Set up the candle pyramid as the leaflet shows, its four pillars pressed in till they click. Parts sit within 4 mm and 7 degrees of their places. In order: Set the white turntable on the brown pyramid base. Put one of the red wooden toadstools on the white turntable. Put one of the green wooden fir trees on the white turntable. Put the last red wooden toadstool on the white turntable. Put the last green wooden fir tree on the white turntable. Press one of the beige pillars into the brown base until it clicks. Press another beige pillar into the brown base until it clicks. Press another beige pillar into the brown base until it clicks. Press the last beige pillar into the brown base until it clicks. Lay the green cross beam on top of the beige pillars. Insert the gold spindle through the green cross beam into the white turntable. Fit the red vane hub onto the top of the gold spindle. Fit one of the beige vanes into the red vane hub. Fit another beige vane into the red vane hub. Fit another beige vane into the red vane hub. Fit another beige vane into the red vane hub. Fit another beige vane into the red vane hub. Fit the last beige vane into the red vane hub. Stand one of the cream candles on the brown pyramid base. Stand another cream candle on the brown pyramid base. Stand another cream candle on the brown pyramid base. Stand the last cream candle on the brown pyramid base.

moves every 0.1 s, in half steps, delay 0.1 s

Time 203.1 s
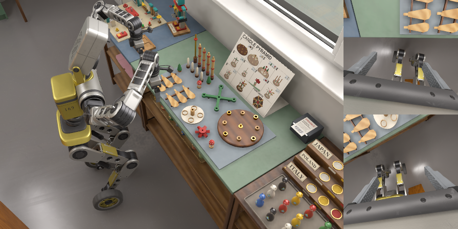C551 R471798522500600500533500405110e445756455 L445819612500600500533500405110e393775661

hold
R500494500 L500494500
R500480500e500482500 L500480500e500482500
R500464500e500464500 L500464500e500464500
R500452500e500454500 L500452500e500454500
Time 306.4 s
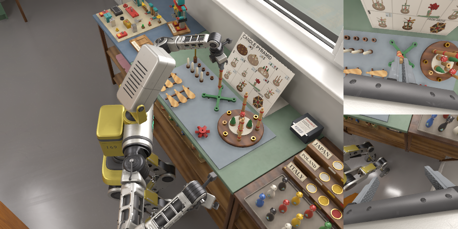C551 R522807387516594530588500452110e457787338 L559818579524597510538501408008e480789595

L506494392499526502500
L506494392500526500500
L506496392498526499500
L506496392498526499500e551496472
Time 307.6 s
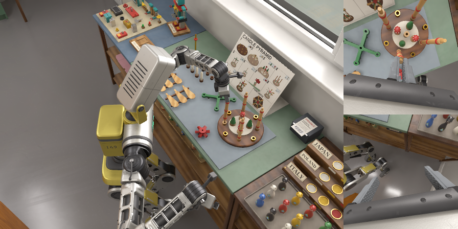C551 R522807387516594530588500452110e457787338 L562821525525597499494500400008e506791580

hold
hold
hold
L500502500
L502506501
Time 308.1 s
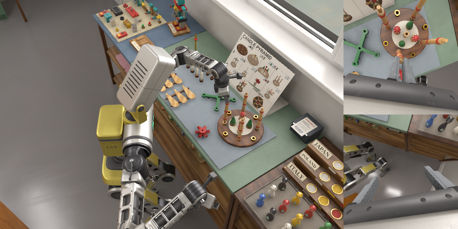C551 R522807387516594530588500452110e457787338 L562822526526597498494500400008e505792580

L502510501
L500512500
L500512500
L500512500
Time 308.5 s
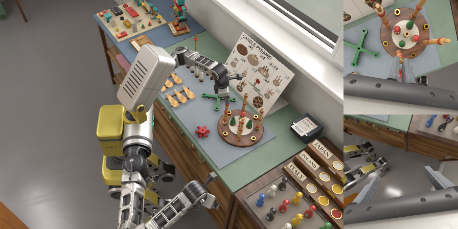C551 R522807387516594530588500452110e457787338 L562824526526597498494500400008e505793580

L500512500
L500512500
L500512500
L500508500
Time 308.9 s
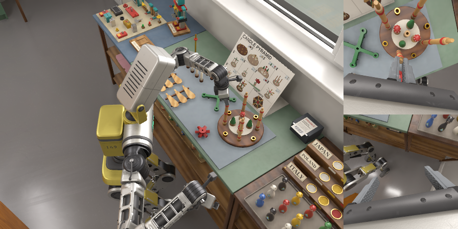C551 R522807387516594530588500452110e457787338 L562827526526597498494500400008e504794580

hold
hold
L500510500
L500518500
L499526502
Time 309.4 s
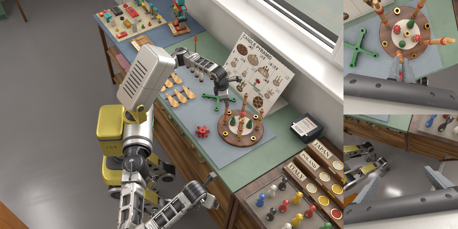C551 R522807387516594530588500452110e457787338 L562827526526596498494500400008e504795581

L499532502
L499534502
L499528502
L499516502
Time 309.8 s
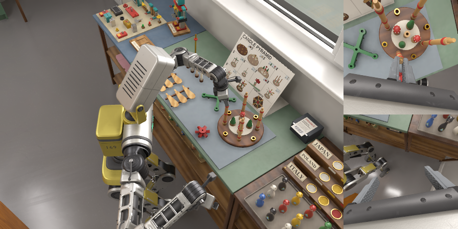C551 R522807387517594530588500452110e457787338 L562828526528596498495500400008e504795581

L500504500
L500502500
hold
hold
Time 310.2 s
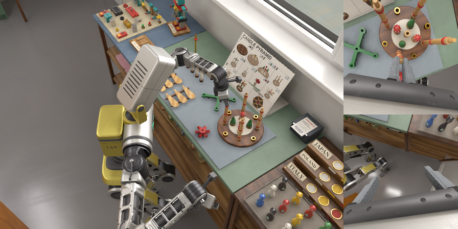C551 R522807387516594530588500452110e457787338 L562828526526596498494500400008e504795581

hold
L500502500501500503526
hold
L502500501
hold
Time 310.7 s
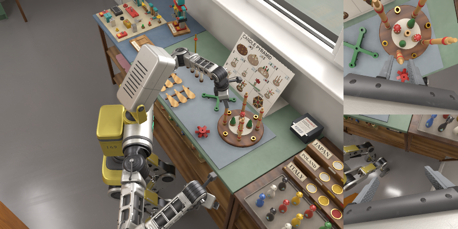C551 R523807387516594530588500452110e457787338 L562828526525597499494500400034e504795580

L500498500
L500492500
L500482500e502486501
Re500502500 L499468504
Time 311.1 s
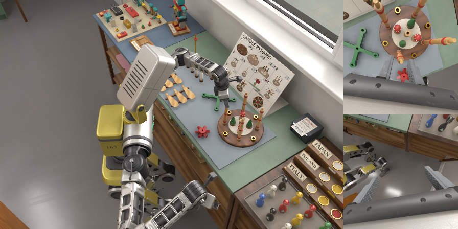C551 R522807387516594530588500452110e457787338 L562827526525597498494500400034e504795580

L498460513500496500500
L498462530499492502500
L497478549499486504500
L497504568497480508500
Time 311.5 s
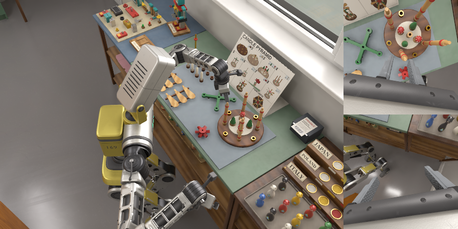C551 R522807387516594530588500452110e457787338 L562819530524597499498499400034e504790581

L494530579498476510500
L494556579496474512500
L495570574496472512500
L493578573498472510500
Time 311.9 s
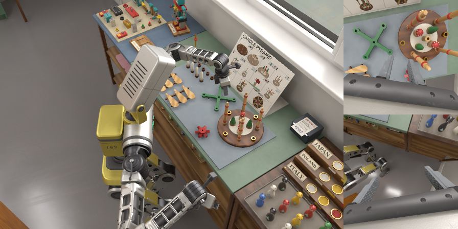C551 R522807387516594530588500452110e457787338 L561827546517599500516498401034e496792587

L494580571499472512500
L493582570499472512500
L494582569496474512500
L493580566498474510500
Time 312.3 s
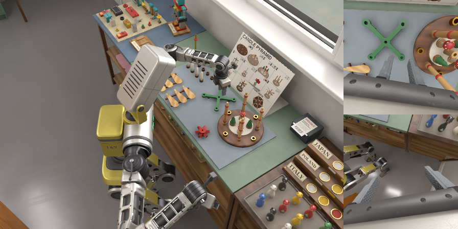C551 R522807387516594530588500452110e457787338 L559844562508600502537499407034e490796590

L496576558499476509500
L497568547498482506500
L497556532498488506500
L497540518
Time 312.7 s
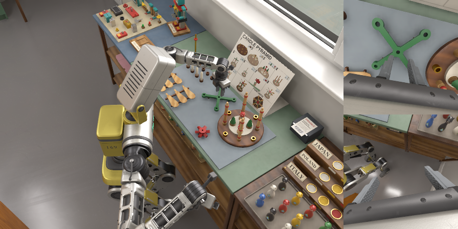C551 R522807387516594530588500452110e457787338 L558860573501600500551500414034e488800590

L501524506500498500500
L502510501
hold
hold
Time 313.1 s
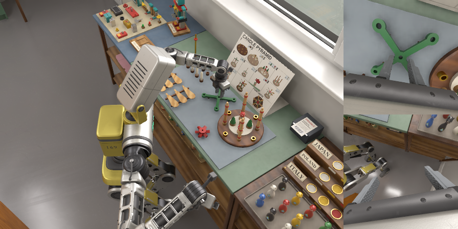C551 R522807387516594530588500452110e457787338 L558865575500600500552500415034e488802590

hold
L498508499500500500524
L498518499
L500528500
L500530500
L500524500
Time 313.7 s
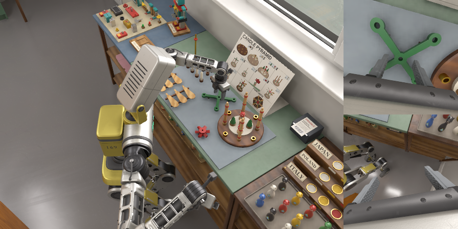C551 R522807387516594530588500452110e457787338 L558868575500600500552500415058e488803590

L500514500
hold
hold
hold
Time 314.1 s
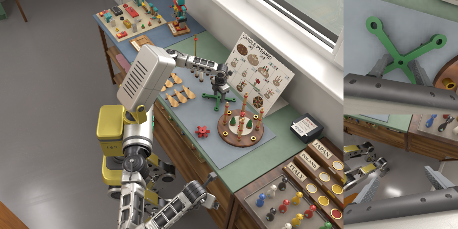C551 R522807387516594530588500452110e457787338 L558871575500600500552500415058e489805589

L500500500500500500476
hold
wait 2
L500496500
L500492500
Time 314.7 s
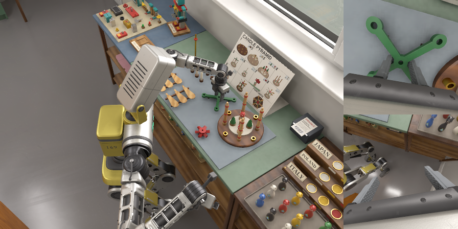C551 R522807387516594530588500452110e457787338 L558871575500600500552500415041e489805589

L501480498500500500490
L504464498e503482502
L509446497
L516430494
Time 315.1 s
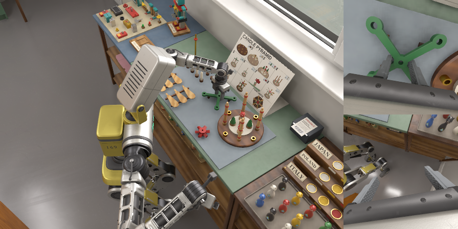C551 R522807387516594530588500452110e457787338 L559867574500600500552500415041e489803589

L527414489
L534404487
L537398485
L537396485
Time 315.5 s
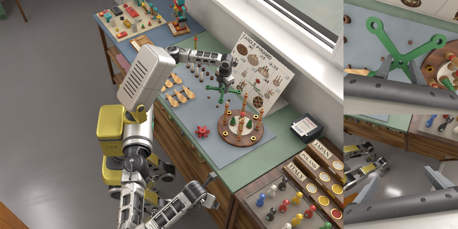C551 R522807387516594530588500452110e457787338 L565847572500600500552500415041e496797587

L538398480
L539404476
L541418465e551458462
L541438451
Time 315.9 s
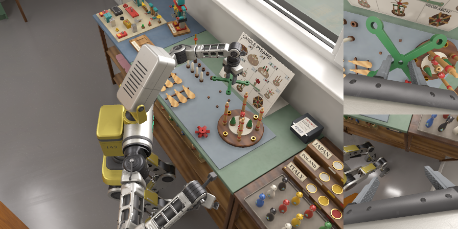C551 R522807387516594530588500452110e457787338 L572828568500600500552500415041e504792581

L545460431
L548482414
L541494402
L530500397
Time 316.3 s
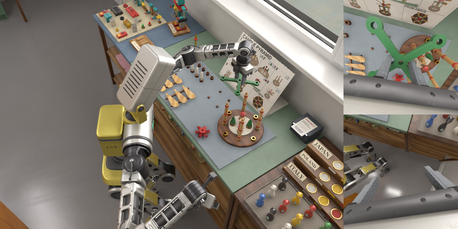C551 R522807387516594530588500452110e457787338 L581819554500600500552500415041e515786570

L517500398
L504504400e523500460
L492508409e513492475
L488510426e506492485
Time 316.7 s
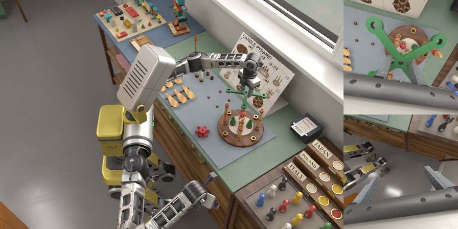C551 R522807387516594530588500452110e457787338 L585819532500600500552500415041e522786559

L490510452
L495510475
L498508492
L499504497
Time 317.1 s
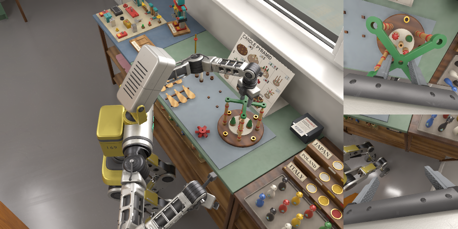C551 R522807387516594530588500452110e458787338 L583821521500600500552500415041e523785556

hold
hold
L500502500
L499508502
L499512502
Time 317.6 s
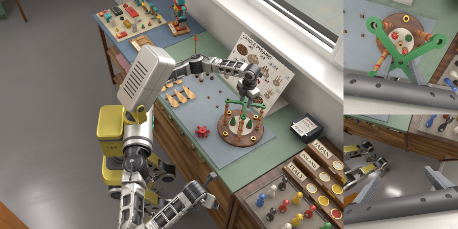C551 R522807387516594530588500452110e458787338 L583822520500600500552500415041e523786556

L500512500
L500510500
L500510500
L500512500
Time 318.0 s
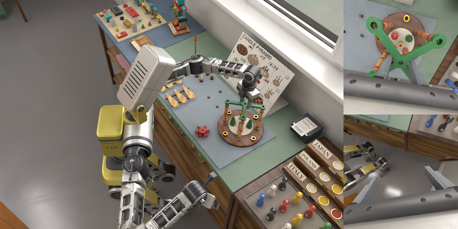C551 R522807387516594530588500452110e458787338 L583824520500600500552500415041e523787556

L500512500
L500512500
L500510500
L500508500
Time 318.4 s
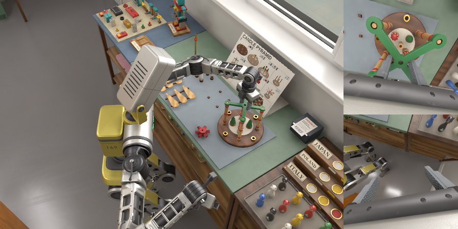C551 R522807387516594530588500452110e458787338 L583827521500600500552500415041e523788557

hold
hold
L500502500500500500517
hold
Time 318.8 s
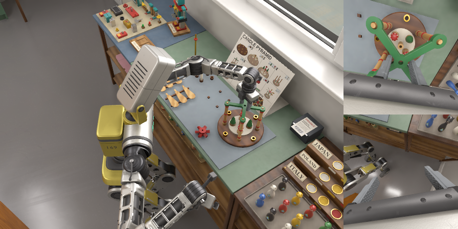C551 R522807387516594530588500452110e457787338 L583827521500600500552500415041e523789557

L500500500
hold
L500496500
L500488500
L498478503
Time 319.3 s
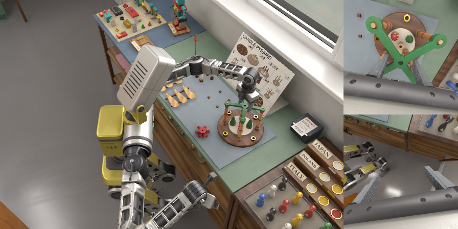C551 R522807387516594530588500452110e457787338 L583827521500600500552500415058e523789557

L496466512501498498500
L494462530501496498500
L488466552504494498500
L484474576505492496500e466476552
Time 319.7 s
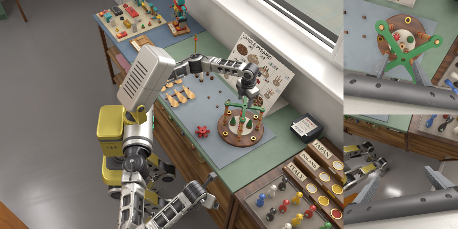C551 R522807387516594530588500452110e458787338 L582820525501600501554500416058e521785560

L478482594505492496500e456474564
L475490607505490496500
L474496611506488495500
L473496613506488495500
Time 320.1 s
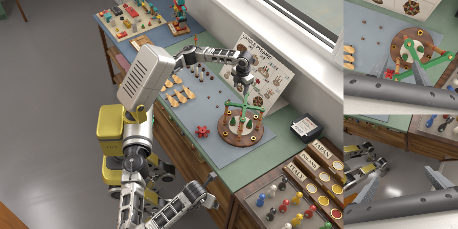C551 R522807387516594530588500452110e457787338 L578817546504600505560501420058e511782574

L473494613506488495500
L474494611506490495500
L474494611506490495500
L474494611506488495500e449496535
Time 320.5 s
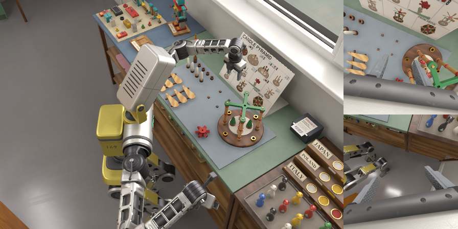C551 R522807387516594530588500452110e457787338 L573816567508599509566502424058e503783582

L471494612509488494500
L468494609509488494500
L461494605506488495500
L454494602506488495500
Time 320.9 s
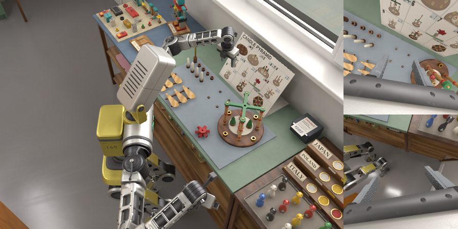C551 R522807387516594530588500452110e457787338 L567815590511598515572503430058e492783589

L448494600506488495500
L442494598506488495500
L439494599506488495500
L438494596506490495500
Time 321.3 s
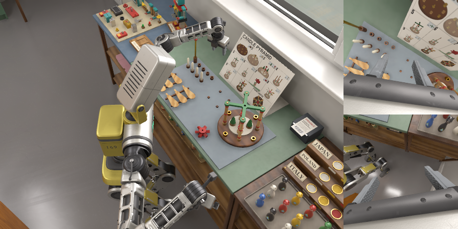C551 R522807387516594530588500452110e457787338 L556813612514597520578502437058e481784594

L439494594507490493500
L438494596506488495500
L440494597508488496500
L442494594508488496500
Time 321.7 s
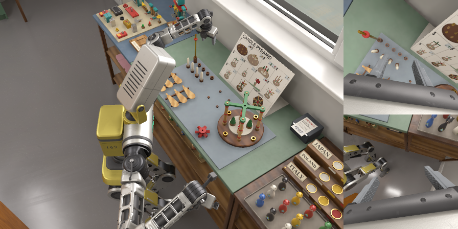C551 R522807387516594530588500452110e457787338 L543812633516595526583501444058e470785597

L443498589506490495500
L448504578506490495500
L461512560505492496500
L474516541504496498500
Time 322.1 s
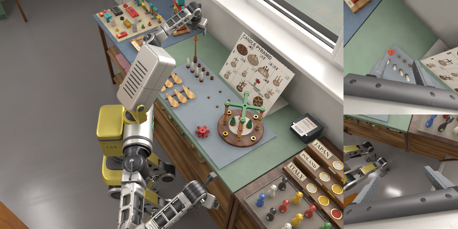C551 R522807387516594530588500452110e457787338 L531812652517593531587500451058e465786598

L488516521
L497514508
L499508502500498500500
hold
